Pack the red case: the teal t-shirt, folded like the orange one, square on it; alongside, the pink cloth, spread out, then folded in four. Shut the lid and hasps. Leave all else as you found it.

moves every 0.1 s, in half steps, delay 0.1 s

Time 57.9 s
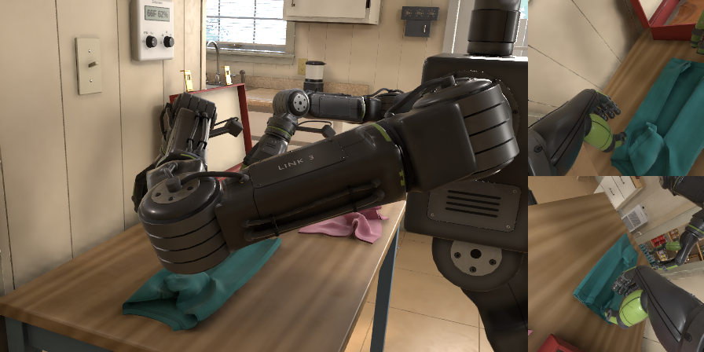C516 R500582514483598514468508406036t515522624i521573625m504572625r487573622l472575610e579539567 L458578470506600493568491427035t514478624i521428626m504428625r488427621l473425609e480545380

R522486479482514478500e498510497
R518488484485510483500
R513492488490506490500
R508494494495504494500
R505496496
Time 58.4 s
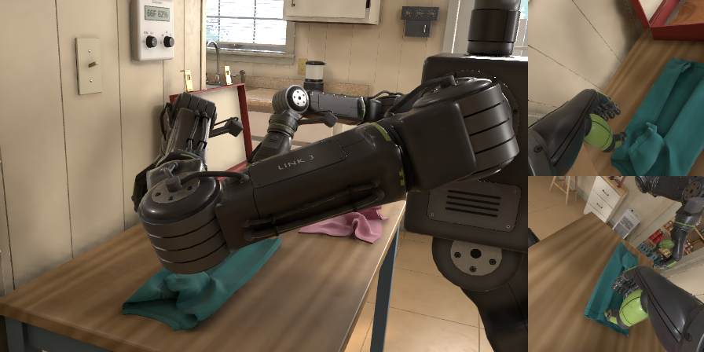C516 R505580509499600501459500409036t515522624i521573625m504572625r487573622l472575610e579540566 L458578470506600493568491427035t514478624i521428626m504428625r488427621l473425609e480545380

hold
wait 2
R500500497 L503498508500506500500
R500502497498498501500 L505500516501512502500
R502506499 L505500524503514500500
R502506499 L504500526503518500500
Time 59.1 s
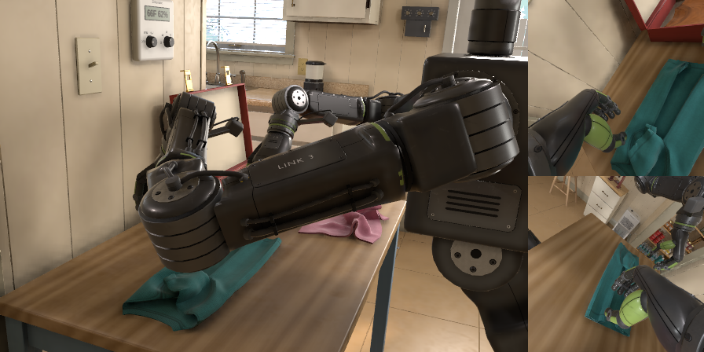C516 R505580509500600500459500409036t515522624i521573625m504572625r487573622l472575610e579541566 L458578472505600493565492424035t514478624i521428626m504428625r488427621l473425609e480545382

R502508499 L505502531504520502500
R500508497500498500500 L507502534504522502500
R502510496 L507504534503524500500
R502510496 L507504537504526502500
R502510499498498501500 L509506540504528502500
